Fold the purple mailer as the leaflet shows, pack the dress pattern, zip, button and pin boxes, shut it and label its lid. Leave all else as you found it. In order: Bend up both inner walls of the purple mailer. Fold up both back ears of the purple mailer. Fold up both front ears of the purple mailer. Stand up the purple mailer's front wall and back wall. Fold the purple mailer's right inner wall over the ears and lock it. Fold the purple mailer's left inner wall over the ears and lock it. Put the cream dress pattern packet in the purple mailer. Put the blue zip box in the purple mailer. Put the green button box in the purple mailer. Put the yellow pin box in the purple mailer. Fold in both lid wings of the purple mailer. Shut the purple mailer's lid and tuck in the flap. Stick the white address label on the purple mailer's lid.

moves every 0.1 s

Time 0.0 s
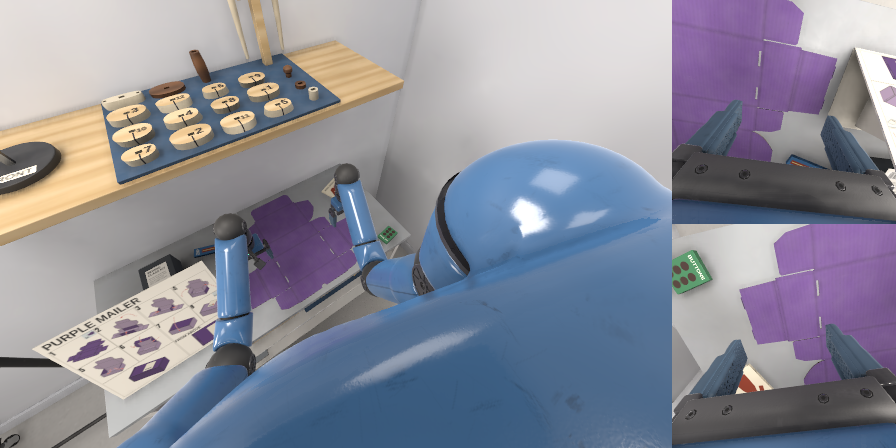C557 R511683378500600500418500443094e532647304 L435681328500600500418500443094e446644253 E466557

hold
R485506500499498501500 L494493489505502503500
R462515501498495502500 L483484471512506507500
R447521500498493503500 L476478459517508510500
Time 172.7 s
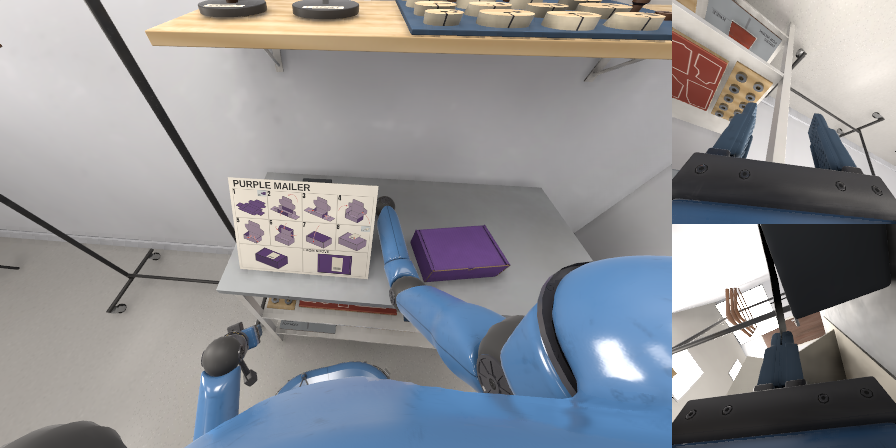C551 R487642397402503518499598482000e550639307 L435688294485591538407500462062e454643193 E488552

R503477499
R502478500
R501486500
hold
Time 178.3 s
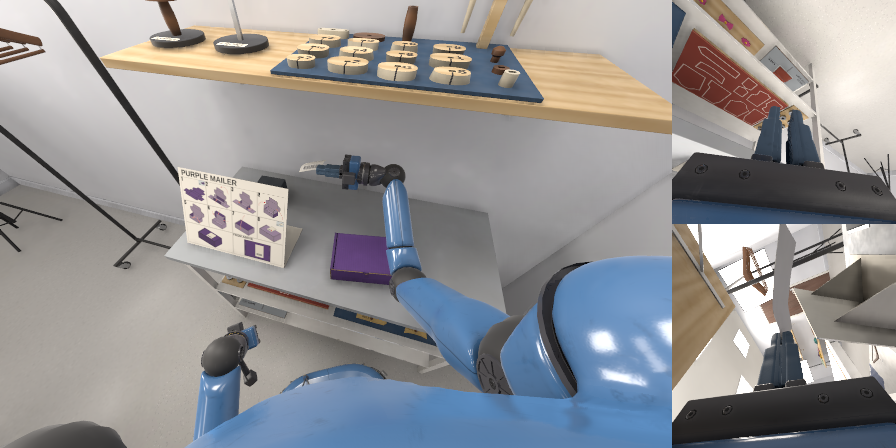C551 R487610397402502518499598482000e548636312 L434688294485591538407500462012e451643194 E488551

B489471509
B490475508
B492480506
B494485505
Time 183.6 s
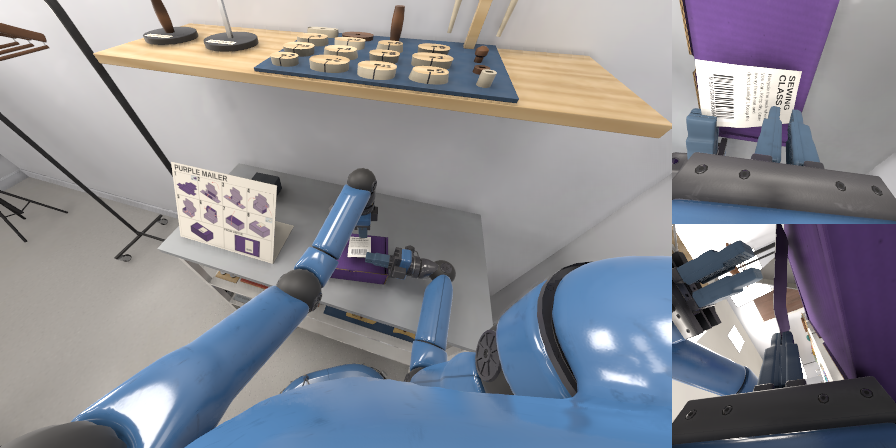C551 R527658345403502524498598483000e554654257 L526658367511599499511500599012e483617299 E488552

R501511499 L500525497
R501506499 L500522498
R501502500500500500512 L500516499
R500500500 L500508500
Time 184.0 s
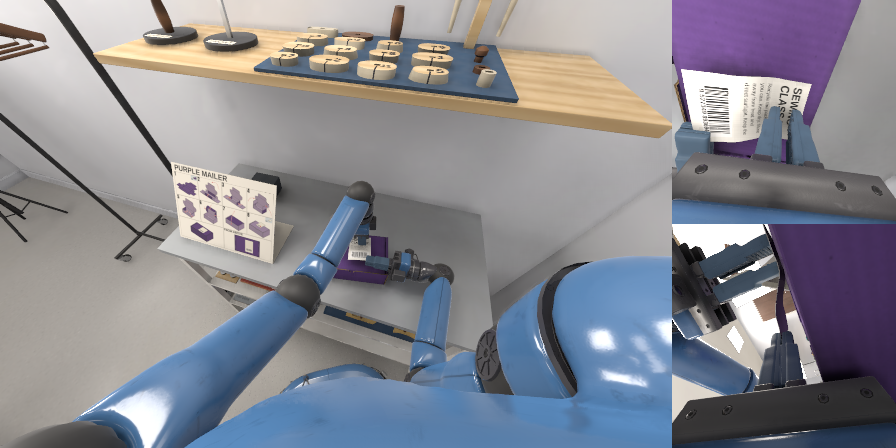C551 R527661345403502524498598483000e553654257 L526667367511599499512500599011e482619298 E488552

hold
hold
hold
hold
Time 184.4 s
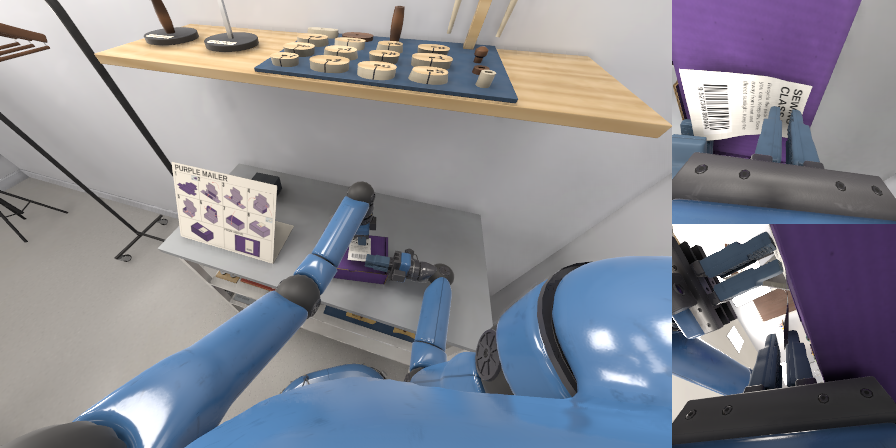C551 R527661345403502524498598483012e553654258 L526667367511599500512499599012e482619298 E488551

R501500500
R506499494
R512499488
R515499486
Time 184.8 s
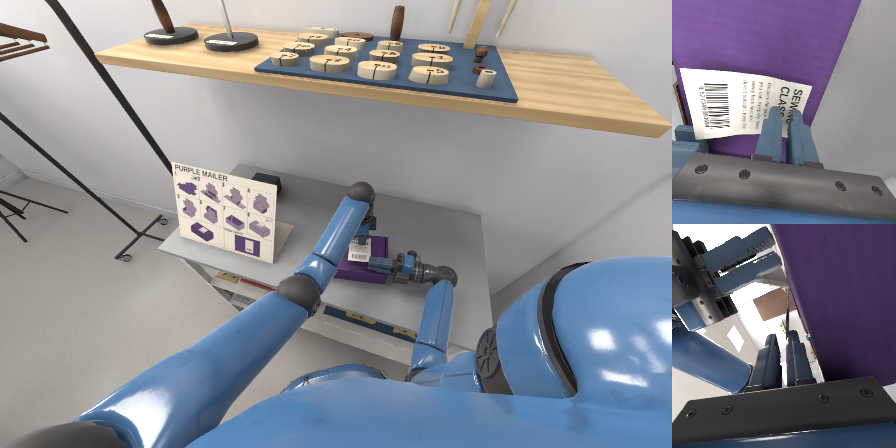C551 R530661342403502524498598483012e553654256 L526667367511599500512499599012e482619298 E488552

R516497485500500500540 L500503499499500500524
R517492483500500500540 L499497498
R518487482500499500540 L499490494
R516483483500499500540 L498487482
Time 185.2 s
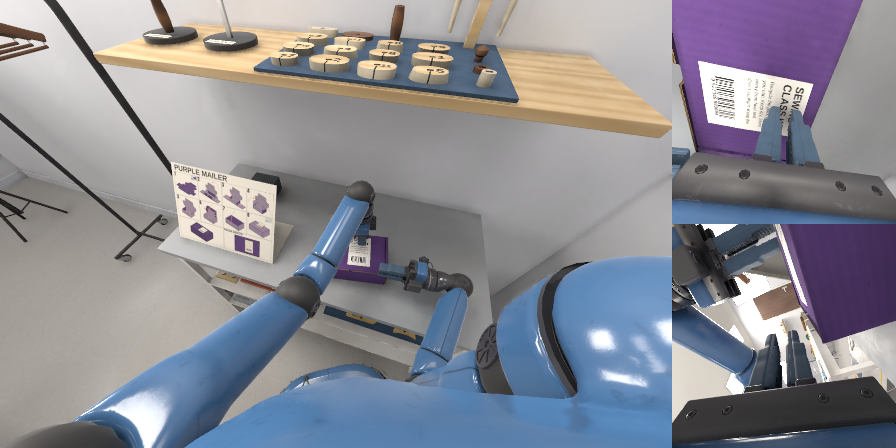C551 R538657334403502524498598483012e551653253 L526665365511599499511500599018e482620297 E488552

R511482487500500500540 L496491470
R505488493500500500540 L496498468
R501496498500499500530 L497505474
L498512485
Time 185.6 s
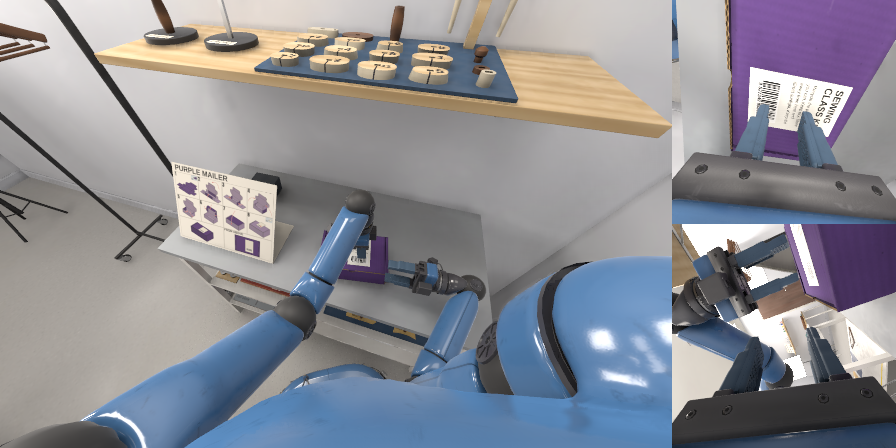C551 R541652331403503524499598482052e550653253 L525664354511599499511499599036e480630289 E488551

R500500501 L499515495
L500511499
L501503500
L500496500
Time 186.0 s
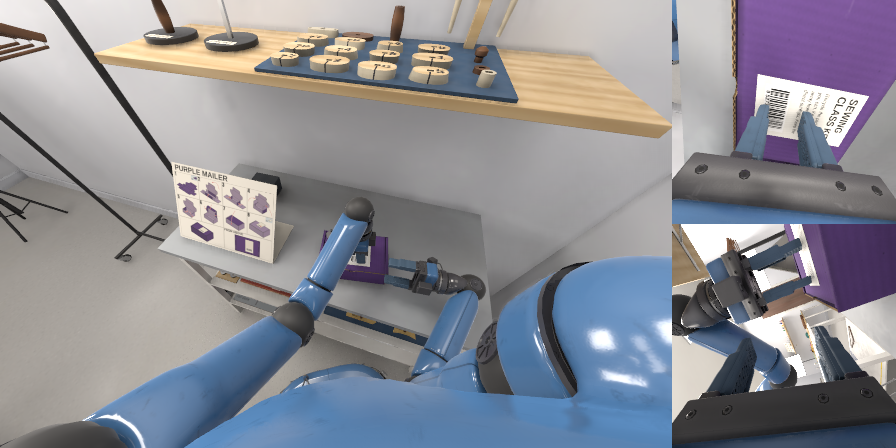C551 R541652331403503523498598482070e550653253 L524668352511599499511499599036e479631287 E488552

L500489500
L501489501
hold
hold
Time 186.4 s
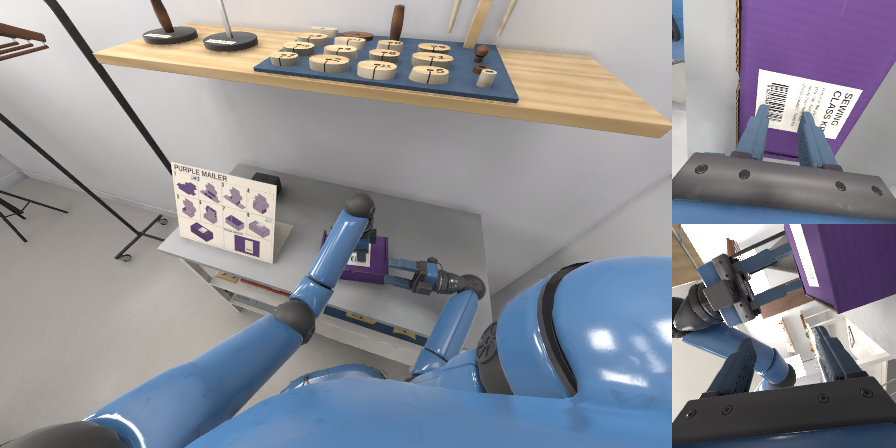C551 R541653331403503523498598482070e550653253 L525665352511599499512500599036e479630287 E488552

hold
R509494504500504500510 L495483502507500496540
R518488508500507500500 L488466505513500493540
R522486509500508500500 L475462507516500492540
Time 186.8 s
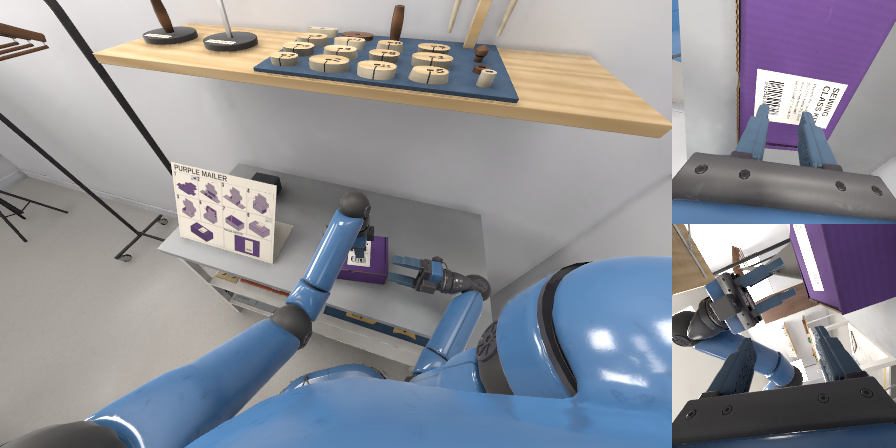C551 R545650333404503529497598482070e551653254 L522657353516598509511489599036e477633285 E488552

R522486509500509500500 L464465508516500493540
R520486509501508500500 L458472508514500495540
R518488508501507500500 L457479509512500497532
R514492506500506501500 L465487507509499499500
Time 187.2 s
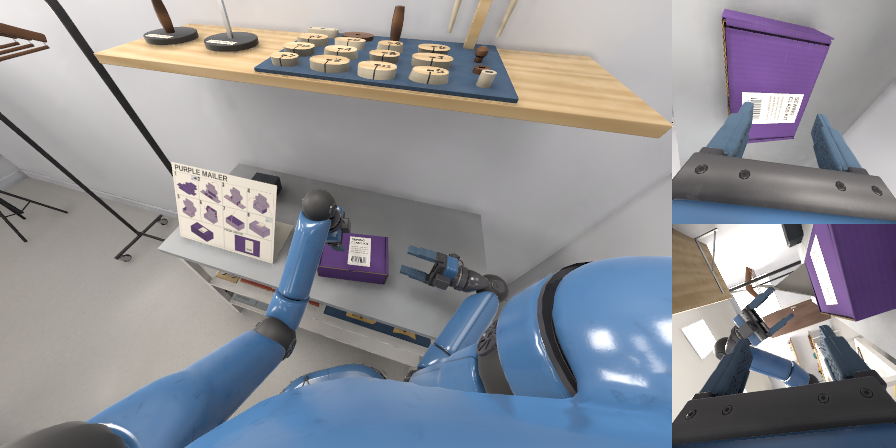C551 R554644337408502540496599484080e553654257 L505644357524592530509467594076e467639281 E488551

R509494504500504501500 L475494504505499501500
R505496502500502500500 L487497502
hold
hold
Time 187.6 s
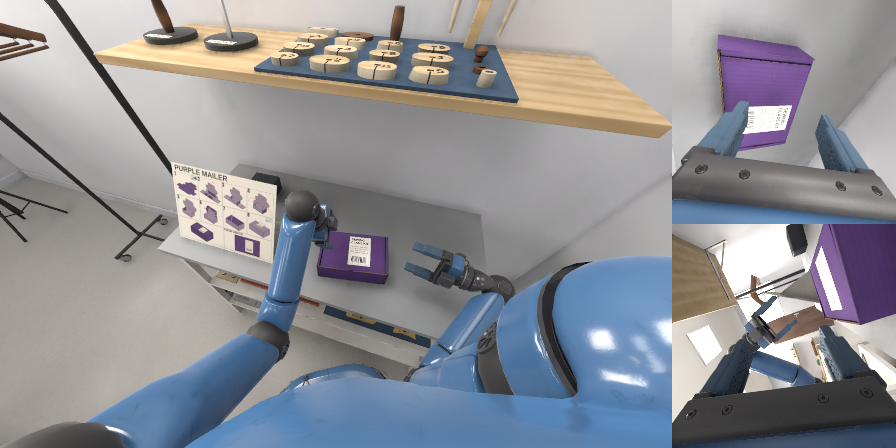C551 R557642338410502544494598484080e553654257 L498642358523591534509463592080e464640280 E488551

L500500500500500500500
L500500500
R500500500
hold
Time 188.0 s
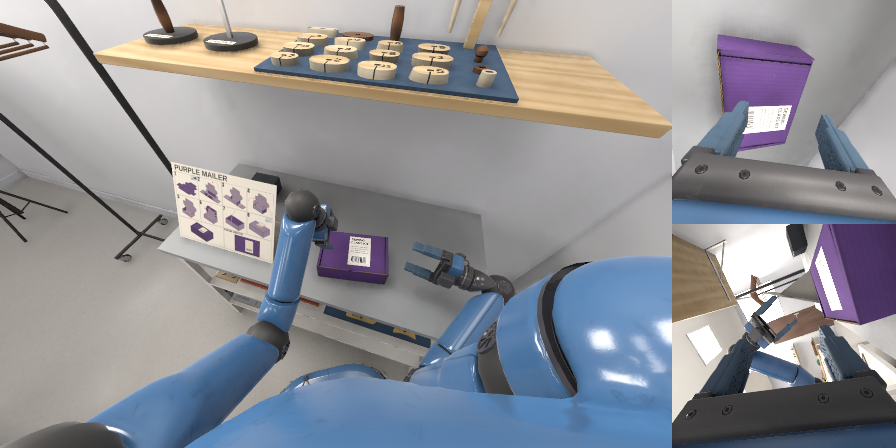C551 R557642338410502544494598484080e553654257 L498642358523591535509463592080e464640280 E488552

hold
hold
hold
hold
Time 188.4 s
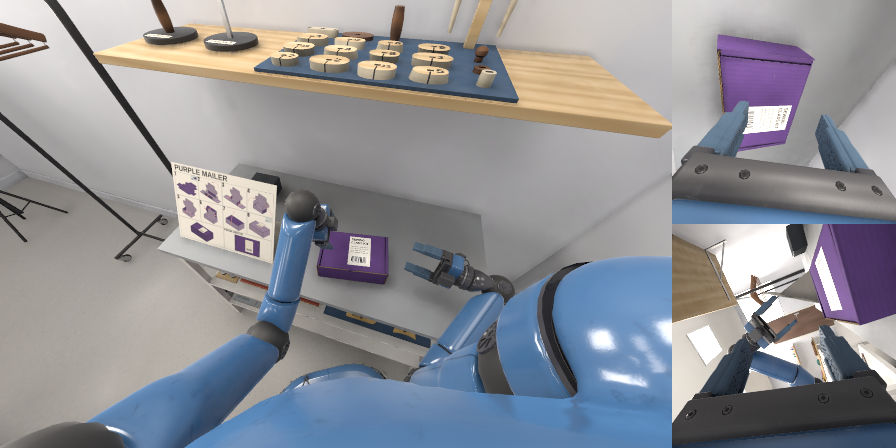C551 R557643338410502544494598484080e553654257 L498642358523591534509463592080e464640280 E488552

done
